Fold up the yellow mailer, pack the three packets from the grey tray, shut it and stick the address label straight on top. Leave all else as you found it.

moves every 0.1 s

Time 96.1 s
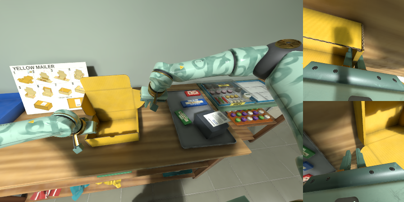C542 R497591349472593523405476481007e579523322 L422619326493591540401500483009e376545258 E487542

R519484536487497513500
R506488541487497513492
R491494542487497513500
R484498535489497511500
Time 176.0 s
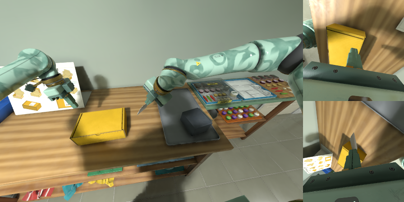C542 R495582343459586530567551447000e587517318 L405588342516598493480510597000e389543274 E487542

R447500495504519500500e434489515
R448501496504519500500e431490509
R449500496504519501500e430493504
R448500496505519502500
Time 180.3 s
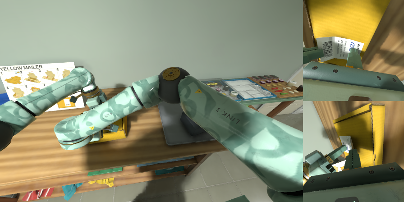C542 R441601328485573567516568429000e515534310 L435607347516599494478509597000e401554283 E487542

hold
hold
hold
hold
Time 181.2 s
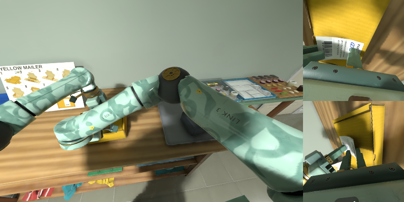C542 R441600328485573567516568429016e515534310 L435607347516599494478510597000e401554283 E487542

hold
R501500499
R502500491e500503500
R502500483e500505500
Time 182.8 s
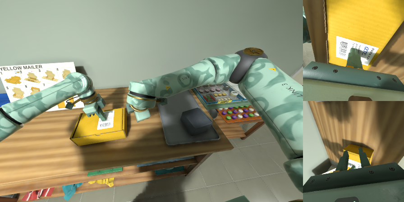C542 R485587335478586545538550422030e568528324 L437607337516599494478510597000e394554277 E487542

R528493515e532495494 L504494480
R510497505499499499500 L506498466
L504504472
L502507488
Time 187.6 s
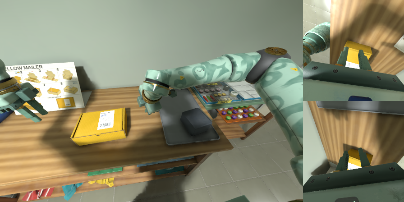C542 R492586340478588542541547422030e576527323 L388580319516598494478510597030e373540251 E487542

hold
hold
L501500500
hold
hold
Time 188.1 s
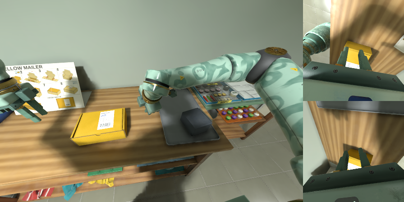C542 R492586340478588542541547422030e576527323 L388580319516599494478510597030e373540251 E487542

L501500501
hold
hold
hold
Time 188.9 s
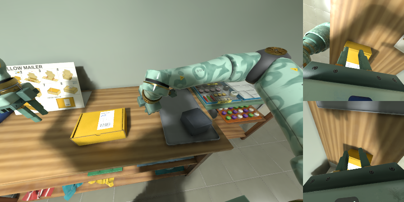C542 R492586340478588542541547422030e576527323 L388580319516599494478510597030e373540252 E487542

hold
hold
hold
hold
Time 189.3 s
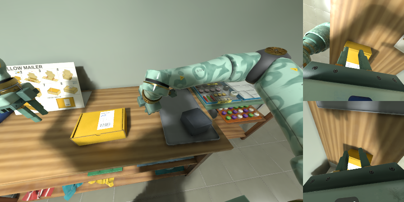C542 R492586340478588542541547422030e576527323 L388580319516599494478510597030e373540252 E487542

done
